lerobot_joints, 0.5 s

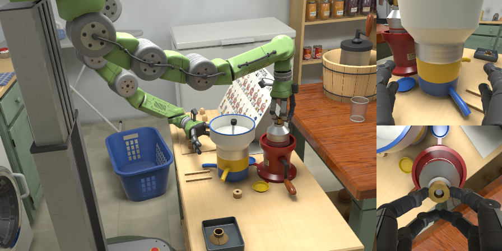R joints -16 54 0 46 135 121 107, 670 -40 232, 4 -4 -100, 68 73 0, 25, tips 18 -21 146, 18 21 146, -18 6 142, -18 -6 142. L joints 25 -23 46 30 119 -99 -7, 437 91 100, 50 -86 -10, -87 -50 0, 126, tips 18 74 146, 18 -74 147, -18 -74 146, -18 74 147. Torso joints 771. Base. Camera 222 -1206 856, 8 88 -46, 99 -13 -7
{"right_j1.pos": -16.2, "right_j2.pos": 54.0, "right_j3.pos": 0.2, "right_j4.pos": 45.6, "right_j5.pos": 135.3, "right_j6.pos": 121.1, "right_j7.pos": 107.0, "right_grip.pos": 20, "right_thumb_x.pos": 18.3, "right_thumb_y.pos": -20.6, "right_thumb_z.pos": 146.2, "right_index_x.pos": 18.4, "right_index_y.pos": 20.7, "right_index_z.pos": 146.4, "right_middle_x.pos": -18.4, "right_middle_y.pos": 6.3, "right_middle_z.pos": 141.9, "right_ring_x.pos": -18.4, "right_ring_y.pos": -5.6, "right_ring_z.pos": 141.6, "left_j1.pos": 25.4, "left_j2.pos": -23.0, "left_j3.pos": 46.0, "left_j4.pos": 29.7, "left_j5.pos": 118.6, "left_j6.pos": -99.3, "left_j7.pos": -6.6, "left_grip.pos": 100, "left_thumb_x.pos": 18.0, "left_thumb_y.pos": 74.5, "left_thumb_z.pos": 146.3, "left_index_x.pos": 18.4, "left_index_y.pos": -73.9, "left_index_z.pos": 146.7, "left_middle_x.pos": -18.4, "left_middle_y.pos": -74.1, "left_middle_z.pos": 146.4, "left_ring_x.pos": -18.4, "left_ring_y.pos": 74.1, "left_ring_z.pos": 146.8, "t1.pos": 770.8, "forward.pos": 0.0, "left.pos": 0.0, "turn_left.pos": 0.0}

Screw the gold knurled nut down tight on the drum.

{"right_j1.pos": -16.1, "right_j2.pos": 54.4, "right_j3.pos": -1.2, "right_j4.pos": 46.9, "right_j5.pos": 132.0, "right_j6.pos": 126.1, "right_j7.pos": 150.0, "right_grip.pos": 23, "right_thumb_x.pos": 18.2, "right_thumb_y.pos": -22.8, "right_thumb_z.pos": 146.5, "right_index_x.pos": 18.4, "right_index_y.pos": 22.6, "right_index_z.pos": 146.6, "right_middle_x.pos": -18.4, "right_middle_y.pos": 8.9, "right_middle_z.pos": 142.2, "right_ring_x.pos": -18.4, "right_ring_y.pos": -7.6, "right_ring_z.pos": 141.9, "left_j1.pos": 25.4, "left_j2.pos": -23.0, "left_j3.pos": 46.0, "left_j4.pos": 29.6, "left_j5.pos": 118.7, "left_j6.pos": -99.3, "left_j7.pos": -6.6, "left_grip.pos": 100, "left_thumb_x.pos": 17.9, "left_thumb_y.pos": 74.5, "left_thumb_z.pos": 146.3, "left_index_x.pos": 18.4, "left_index_y.pos": -73.8, "left_index_z.pos": 146.0, "left_middle_x.pos": -18.4, "left_middle_y.pos": -74.0, "left_middle_z.pos": 146.2, "left_ring_x.pos": -18.4, "left_ring_y.pos": 74.0, "left_ring_z.pos": 146.1, "t1.pos": 770.9, "forward.pos": 0.1, "left.pos": -0.1, "turn_left.pos": 0.0}
